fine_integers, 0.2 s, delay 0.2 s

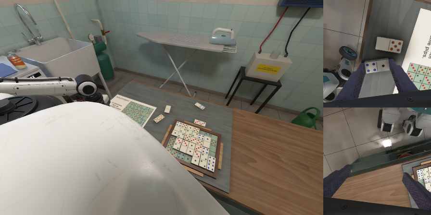R 322 -188 271, 0 0 -100, 0 100 0, 128. L 150 497 30, -1 0 -100, 70 72 0, 58. Base. Head 49 46. Camera 123 60 535, 46 52 -72, 75 -66 0
32199,-18832,27077,3,31396,-2,12800,15022,49722,3003,-11814,-29040,34,5845,0,0,0,8498,8035

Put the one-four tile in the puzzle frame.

32201,-18831,27072,2,31398,-4,12800,15030,49737,4302,-11813,-29045,21,5439,0,3,-5,8474,8035
